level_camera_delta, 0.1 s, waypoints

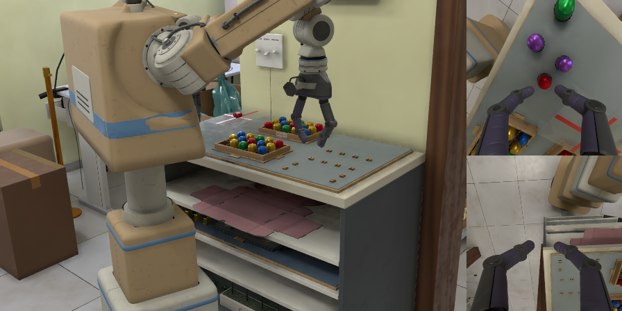R 159 367 1168, 0 100 0, -66 0 75, 30, tips 0 -24 146, 0 23 146. L -142 480 1770, 0 100 0, 11 0 99, 32, tips 0 25 146, 0 -24 147. Base. Camera 550, -1 32 95, 100 4 0

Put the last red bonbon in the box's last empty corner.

R500500500500498499501t500501500i500500500 L498523500500500500503t500502500i500498500 B500500500
